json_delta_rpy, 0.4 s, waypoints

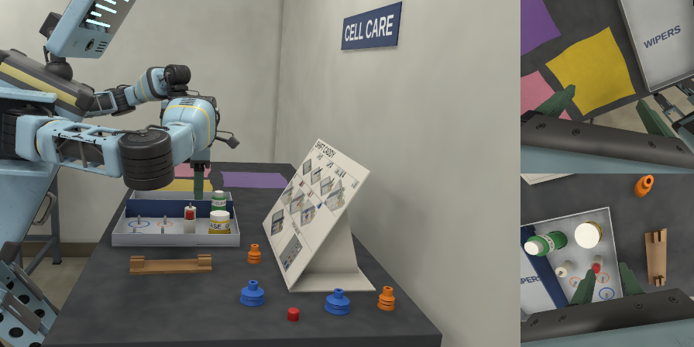R 443 -238 140, 0 -1 -100, -16 -99 1, 43. L 469 269 206, 0 -1 -100, -77 -64 1, 110. Base. Camera 200 -1377 462, 33 92 -22, 94 -32 5

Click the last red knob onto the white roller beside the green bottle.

{"right": {"position": {"x": 0.1, "y": -1.4, "z": 0.1}}, "left": {"position": {"x": -0.2, "y": -1.1, "z": 0.4}, "rotation": {"roll": 0.1, "pitch": 0.0, "yaw": 0.0}}, "base": {"forward": 9.5, "left": -59.8, "turn_left": 2.2}}
